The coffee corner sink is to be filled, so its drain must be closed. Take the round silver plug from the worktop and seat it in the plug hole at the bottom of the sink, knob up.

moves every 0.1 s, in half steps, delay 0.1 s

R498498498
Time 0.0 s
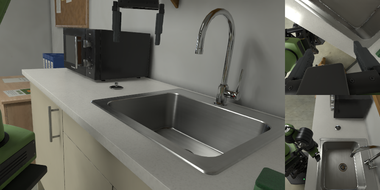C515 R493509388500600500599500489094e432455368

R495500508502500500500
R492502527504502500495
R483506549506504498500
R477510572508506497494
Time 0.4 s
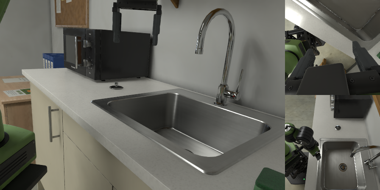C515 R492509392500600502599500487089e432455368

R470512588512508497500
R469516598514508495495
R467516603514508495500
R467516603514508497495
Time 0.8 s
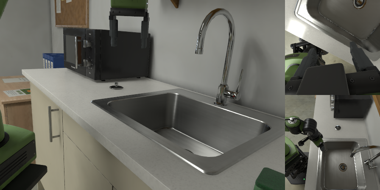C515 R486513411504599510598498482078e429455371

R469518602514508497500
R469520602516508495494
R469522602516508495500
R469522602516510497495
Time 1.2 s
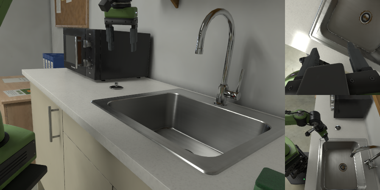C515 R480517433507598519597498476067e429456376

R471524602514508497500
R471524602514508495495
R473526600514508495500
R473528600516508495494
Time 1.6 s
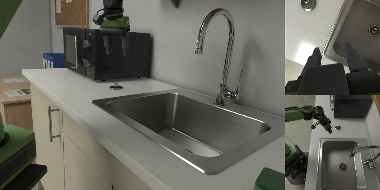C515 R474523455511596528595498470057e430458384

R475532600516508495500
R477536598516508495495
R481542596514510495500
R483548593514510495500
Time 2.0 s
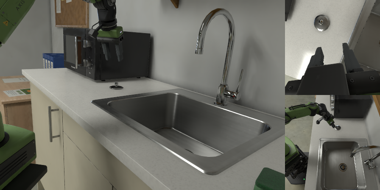C515 R468530476516592536593499464046e431464396

R488552583514508495500
R495554569514506497500
R501548546512506497500
R504538528508504497500
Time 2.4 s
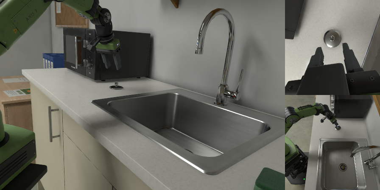C515 R466542493520588543591500458046e431472408

R505522512504502498500
hold
hold
hold
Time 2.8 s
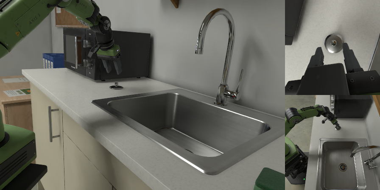C515 R467546495522587545590500457046e432476411

R500498498
hold
R500496498
R500496496
R500496496
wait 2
R502510502
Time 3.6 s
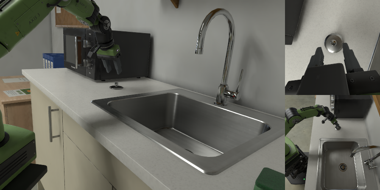C515 R467546495522587545590500457046e432475411

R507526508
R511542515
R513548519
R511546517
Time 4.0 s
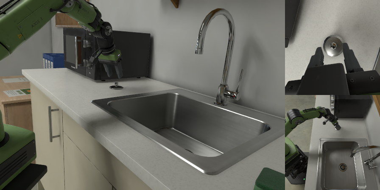C515 R468552498521587545590500457046e433479414

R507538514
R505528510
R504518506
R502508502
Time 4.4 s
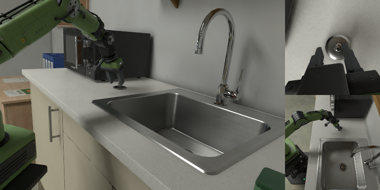C515 R470560501522587545590500457046e435485418

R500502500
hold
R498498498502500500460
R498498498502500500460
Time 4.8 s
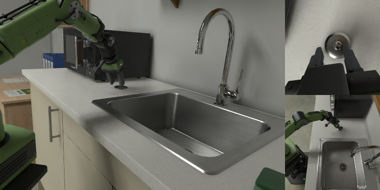C515 R470561501522587545590500457046e435486419

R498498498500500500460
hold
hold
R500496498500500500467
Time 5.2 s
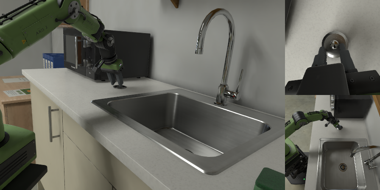C515 R470561501522587545590500457025e435486419

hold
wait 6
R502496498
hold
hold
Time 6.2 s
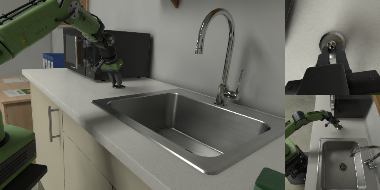C515 R470561501522587545590500457019e435486419

hold
R498480494
R499460488
R514442473500506500500
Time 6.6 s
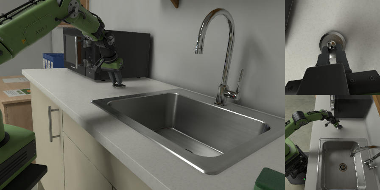C515 R470559501522587545590500457019e435485418

R531438458500512500500
R556452442500518500500
R573474431500520500500
R583490424500520500500e535484457
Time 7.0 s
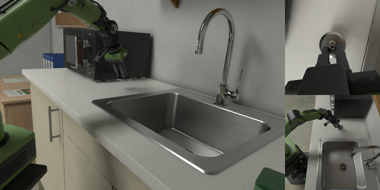C515 R478549491526587543586500448019e436478412

R583494424500520500500
R585494422500522500500
R583496424500522500500
R581496424500520500500
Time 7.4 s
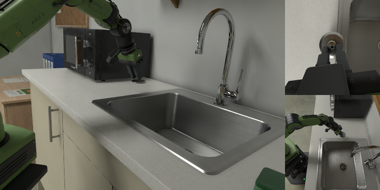C515 R496548475532587538577500436019e442475403

R581498424500520500500
R581510424500520500500
R579528428500520500500
R570550435500522500500
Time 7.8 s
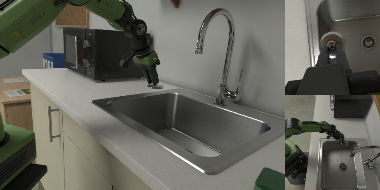C515 R513550460537587533567500426019e449476397

R560568444500522498500
R545584457500520498500
R532594468502520498500
R524600474500522500500
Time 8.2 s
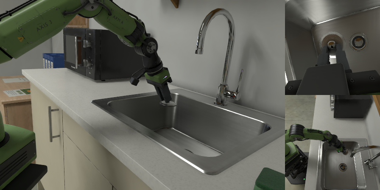C515 R525565450542587527555500416019e456482396

R521600478500520500500
R517594483500512500500
R515580483
R509558487
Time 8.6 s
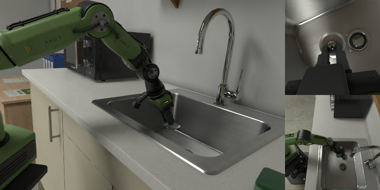C515 R530586446544587522545500410019e463495399

R505538492
R502516496
hold
hold
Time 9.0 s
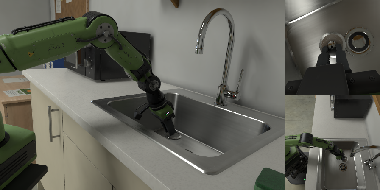C515 R531594444544587522545500411019e466501400

hold
hold
R496496500
hold
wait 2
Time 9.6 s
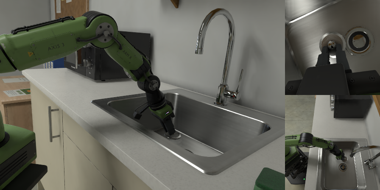C515 R531594444544587522545500411019e466501400

R509500485
R522502470
R539508451
R548512438
R546522441
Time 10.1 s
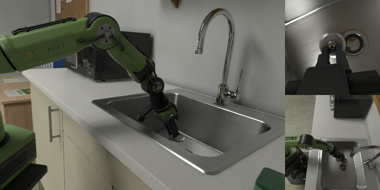C515 R535595439544587522545500411019e468503397

R537528451
R520528473
R507522487
R500518496
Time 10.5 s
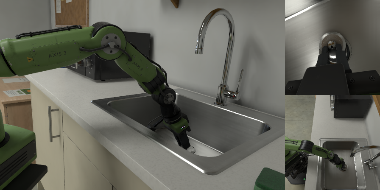C515 R543601429544587522545500411019e473509391

R498516498
hold
R498502498
hold
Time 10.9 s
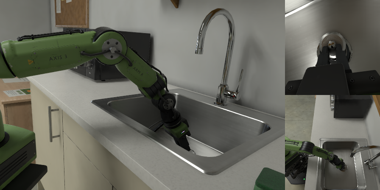C515 R544604429545587522545500411019e474511391

hold
R490492495
R481484491
R479486489
R479498489e499486488
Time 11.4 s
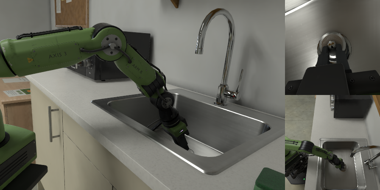C515 R541603428545587522545500411019e473509391

R485506491
R492510495
hold
hold
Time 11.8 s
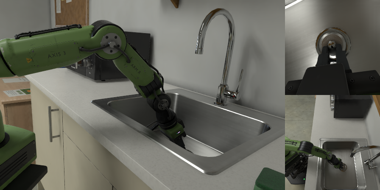C515 R539604427545587522545500411019e473507389

R498500498500500500511
R498498498500500500519
hold
hold
hold
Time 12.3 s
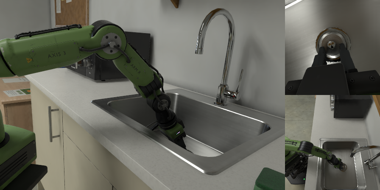C515 R539604427545587522545500411038e473507389

R498494500500500500540
R498480498500500500540
R496460498500500500540
R494438496500500500528
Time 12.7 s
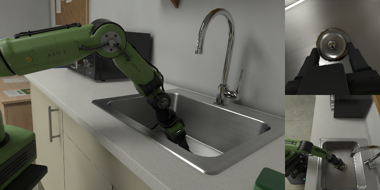C515 R539602427545587522545500411073e473506389

R492418495
R487404493
R483396491
R481394489
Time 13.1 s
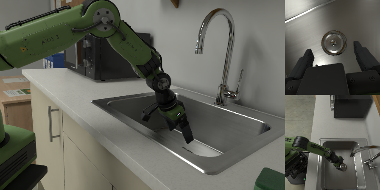C515 R537585426545587522545500411094e469494387

R479396487
R479406489
R479420489
R485440491
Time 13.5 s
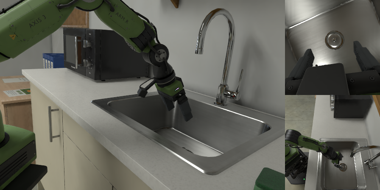C515 R533565424545587522545500411094e460480383

R489460493
R494480496
hold
hold
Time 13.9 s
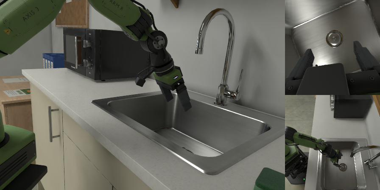C515 R531558423545587522545500411094e456475382

hold
hold
hold
hold
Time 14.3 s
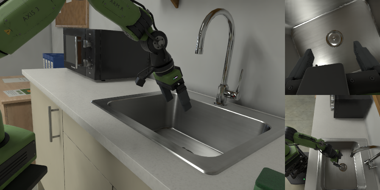C515 R531558423545587522545500411094e456475382

hold
R498496498
hold
hold
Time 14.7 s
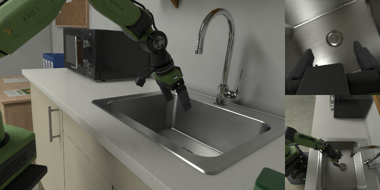C515 R531558423545587522545500411094e456475382

done
